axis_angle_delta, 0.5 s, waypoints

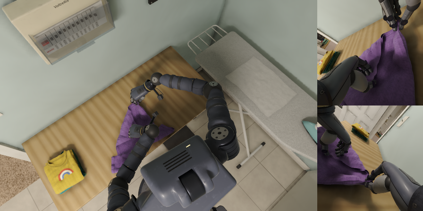R 565 -144 67, 5 20 -98, 25 95 21, 0, tips 17 37 125, 22 50 126, 8 50 127, -13 46 122, -27 49 110. L 421 -47 20, -2 -2 -100, -84 -55 3, 22, tips 15 -27 124, 21 -65 125, 4 -64 126, -13 -64 122, -28 -70 110. Base. Camera 81 70 1266, 30 -24 -92, -62 -78 0

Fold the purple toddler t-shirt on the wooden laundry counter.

right position: 0.0 0.0 0.0; thumb: 0.3 3.6 -1.8; index: -0.4 -2.0 -1.0; middle: -0.4 -1.2 -0.7; ring: 0.0 0.1 0.0; little: 0.0 0.0 0.0
left position: 0.6 0.4 0.0; gripper: 0.6; thumb: 0.0 -0.8 0.0; index: 0.0 0.8 0.0; middle: 0.0 1.2 0.0; ring: 0.0 1.0 0.0; little: 0.0 1.2 -0.1
base: 0.0 0.0 0.0
